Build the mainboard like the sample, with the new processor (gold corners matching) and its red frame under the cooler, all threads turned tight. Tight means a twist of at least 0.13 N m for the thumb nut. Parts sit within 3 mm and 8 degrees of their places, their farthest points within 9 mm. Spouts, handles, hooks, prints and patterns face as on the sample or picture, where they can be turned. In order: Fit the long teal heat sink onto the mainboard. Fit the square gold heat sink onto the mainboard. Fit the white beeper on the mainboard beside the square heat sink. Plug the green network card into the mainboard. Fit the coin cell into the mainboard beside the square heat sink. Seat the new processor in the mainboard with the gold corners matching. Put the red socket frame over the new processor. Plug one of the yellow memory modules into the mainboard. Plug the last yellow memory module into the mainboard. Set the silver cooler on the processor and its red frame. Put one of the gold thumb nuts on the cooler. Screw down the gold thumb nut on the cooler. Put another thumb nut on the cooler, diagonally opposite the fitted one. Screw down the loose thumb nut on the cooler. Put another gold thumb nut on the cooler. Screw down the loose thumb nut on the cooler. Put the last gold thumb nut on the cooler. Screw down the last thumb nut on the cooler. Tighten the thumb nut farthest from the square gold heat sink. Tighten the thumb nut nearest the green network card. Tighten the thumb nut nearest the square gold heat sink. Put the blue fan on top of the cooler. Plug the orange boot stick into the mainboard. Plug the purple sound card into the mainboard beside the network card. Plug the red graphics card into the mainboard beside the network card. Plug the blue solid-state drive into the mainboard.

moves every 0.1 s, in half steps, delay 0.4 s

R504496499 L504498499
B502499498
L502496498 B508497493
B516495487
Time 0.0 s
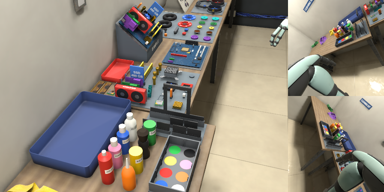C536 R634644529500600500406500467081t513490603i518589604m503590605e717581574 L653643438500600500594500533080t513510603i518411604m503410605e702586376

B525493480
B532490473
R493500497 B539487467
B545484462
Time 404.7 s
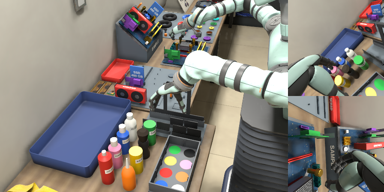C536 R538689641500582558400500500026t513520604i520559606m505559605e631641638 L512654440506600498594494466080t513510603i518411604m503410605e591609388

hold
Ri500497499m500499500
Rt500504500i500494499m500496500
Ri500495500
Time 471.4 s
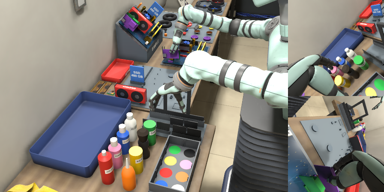C536 R530692611471594520468510406007t514529604i518549605m503548605e616671630 L512654440506600498594494466080t513510603i518411604m503410605e591609388

hold
hold
hold
R503498500497500500500
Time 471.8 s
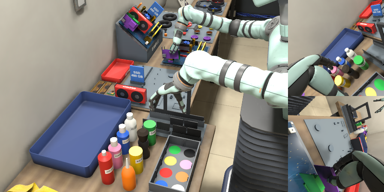C536 R529693611468593520472512405007t513529604i518549605m503548605e615672630 L512654440506600498594494466080t513510603i518411604m503410605e591609388

R503498500496500499500
R503500500
hold
R501500501
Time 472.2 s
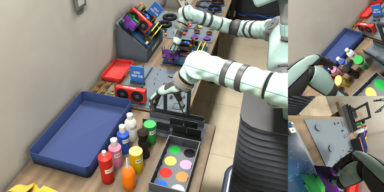C536 R529693611468593520472511405007t513529604i517549605m504549605e615672630 L512654440506600498594494466080t513510603i518411604m503410605e591609388

R501502501
hold
R500498500
R497498500
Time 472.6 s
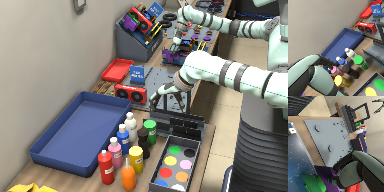C536 R530693611469593519472510404007t513529604i517549605m504549605e616672630 L512654440506600498594494466080t513510603i518411604m503410605e591609388

R500498500501500501500
R503498500502500504500
R503500500502500507500
R504500498502502507500
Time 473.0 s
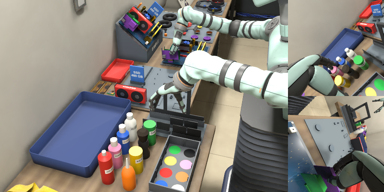C536 R529694611469593519472510404007t513529604i517549605m504549605e615673629 L512654440506600498594494466080t513510603i518411604m503410605e591609388

R504502498503500505500
R503502500502500504500
hold
hold
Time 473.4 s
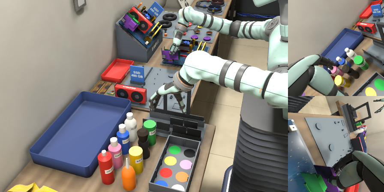C536 R529694611466592520472510405007t513530604i517549605m504549605e616674629 L512654440506600498594494466080t513510603i518411604m503410605e591609388

R501504501t501517493i500488495m500493496
R503508503t503529486i500481491m500489494
R502510504t505536479i499476487m500486492
R500514506
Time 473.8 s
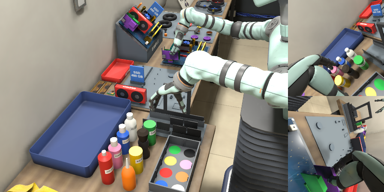C536 R529694611464591521471510405007t513530604i517549605m504549605e618675629 L512654440506600498594494466080t513510603i518411604m503410605e591609388

R500516506i501476487m501487493
R499516507
Rt505535479
R496516507t506536478m502488495
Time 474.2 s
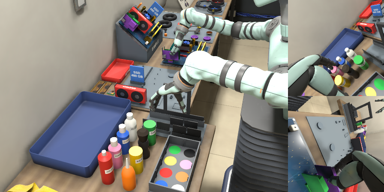C536 R530695611463591521471510405005t512531604i516549605m502548604e618675629 L513654440506600498594494466080t513510603i518411604m503410605e591609388

hold
R499516507
Rt506537476i499474486m502487494
R498520509t506538474i499473485m502486493
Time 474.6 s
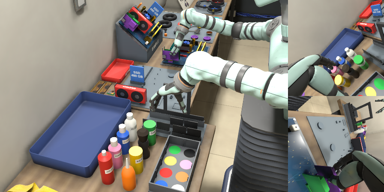C536 R530696611463590521471510405005t513531604i517549605m502548604e618676629 L513655440506600498594494466080t513510603i518411604m503410605e590610388

R498524511
R499524510t507538474
R498528511
R495530512
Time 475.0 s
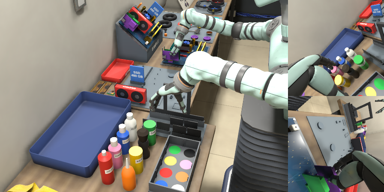C536 R530696611463590521471510405005t513531604i517549605m502548604e618676629 L513655440506600498594494466080t513510603i518411604m503410605e590610388

R494532513
hold
hold
hold
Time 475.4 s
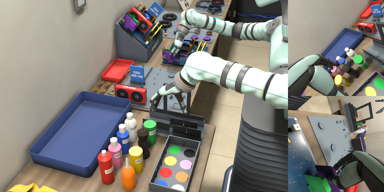C536 R530697611463590521471510405005t513531603i517549605m500548604e619677629 L513654440505600498594494466080t513510603i518411604m503410605e590610388

R499510504
R503496500t504531483i500479489m503489495
R501494499t501512496i500492498m501496499
R504494498t500499500i500501500m500501500
R504494498i500501500
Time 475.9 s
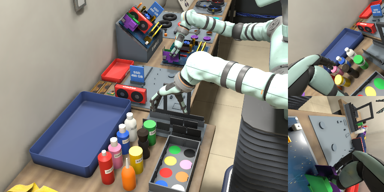C536 R530697611462590520472510405005t513531603i517549605m500548604e619677629 L513654440505600498594494466080t513510603i518411604m503410605e590610388

R501490499t500499499i500502499m500502499
R501476499t500499499i500502499m499502499
R503458500t500498500i500503500m499503500
R501440496t500499499i500502500m499501500
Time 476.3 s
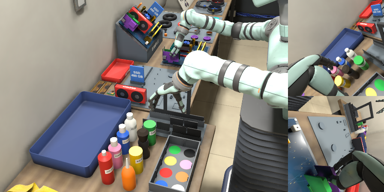C536 R530697610464591521471510405007t513529604i517550605m500549605e619676630 L512655441506600498594494466080t513510603i518411604m503410605e591610388

R495430488t500495501i500504501m501505501
R479446466t500489501i501509501m501510501
R462468443497500500500t500488501i501510500m502512501
R451484425496502502500i501508500m502509501e437506466
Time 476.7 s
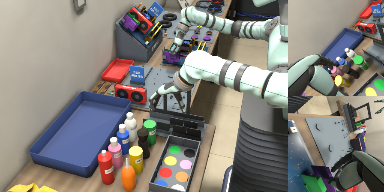C536 R530692610464591521471510405012t513527603i517553604m500551604e618673630 L512654440506600498594494466080t513510603i518411604m503410605e591609388

R445492414m503505500
R445496411497502503500m502502500
R445496411496502504500
R445496411
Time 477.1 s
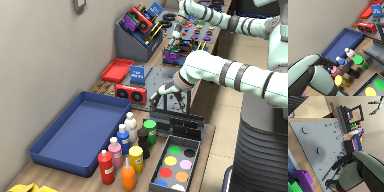C536 R526681603464591520471510405029t513519604i517561605m501560605e611667629 L513654440506600498594494466080t513510603i518411604m503410605e591609388

R443496410497502503500
R445496411497502503500
R445496411496502504500
R444494413
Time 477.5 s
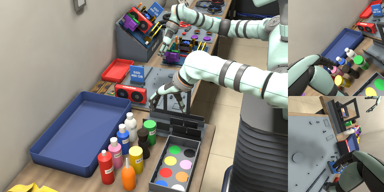C536 R513680584463591519469507405038t513514604i518564605m503565605e596668620 L512654440506600498594494466080t513510603i518411604m503410605e591609388

R444494413496500502500
R445496411495502503500
R446496413
R447496415497502503500
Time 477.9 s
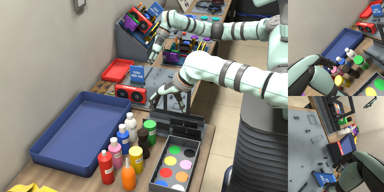C536 R500680564462591518468505405038t513514604i518565605m503565605e583666606 L512654440506600498594494466080t513510603i518411604m503410605e591609388

R448498420496502504500
R459510435
R473522455
R486526477
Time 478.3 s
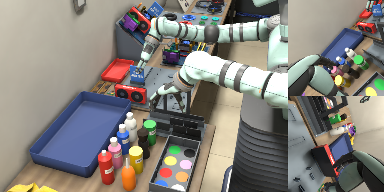C536 R487679544462591516467502406038t513514604i518565605m503565605e572661588 L512655440506600498594494466080t513510603i518411604m503410605e591609388

R495524493
R503514500
hold
hold
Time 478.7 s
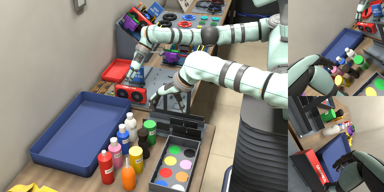C536 R477682530461591515466501406038t513514604i518565605m503565605e567655571 L512655440506600498594494466080t513510603i518411604m503410605e591609388

hold
hold
R504496504
R506496505
